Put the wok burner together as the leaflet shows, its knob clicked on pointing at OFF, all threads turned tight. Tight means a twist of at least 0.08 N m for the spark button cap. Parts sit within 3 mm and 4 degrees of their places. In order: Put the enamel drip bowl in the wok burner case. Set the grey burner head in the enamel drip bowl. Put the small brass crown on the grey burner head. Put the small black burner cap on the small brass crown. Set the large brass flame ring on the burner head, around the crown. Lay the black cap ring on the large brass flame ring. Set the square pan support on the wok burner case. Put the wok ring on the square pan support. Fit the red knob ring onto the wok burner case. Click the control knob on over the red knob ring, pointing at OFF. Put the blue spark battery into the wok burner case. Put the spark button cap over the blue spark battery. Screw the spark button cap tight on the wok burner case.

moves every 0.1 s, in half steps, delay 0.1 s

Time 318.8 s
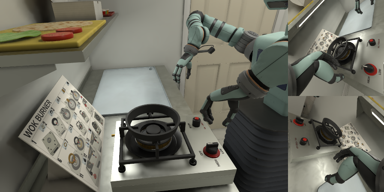C528 R540578442500600500418500443050t512508604i520570605m505570605e573523528 L544569348500600500588500452022t513478604i520444605m505444605e632531309

hold
hold
hold
hold
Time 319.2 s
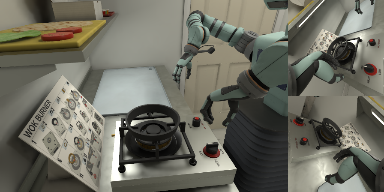C528 R540578442500600500418500443050t512508604i520570605m505570605e572523528 L544569348499600500588500452022t513478604i520444605m505444605e632531309

hold
hold
hold
hold
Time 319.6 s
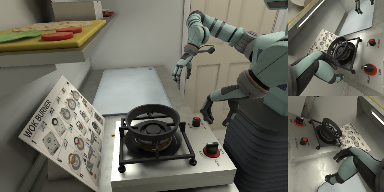C528 R540578442500600500418500443050t512508604i520570605m505570605e572523528 L544569348499600500588500452022t513478604i520444605m505444605e632531309

done
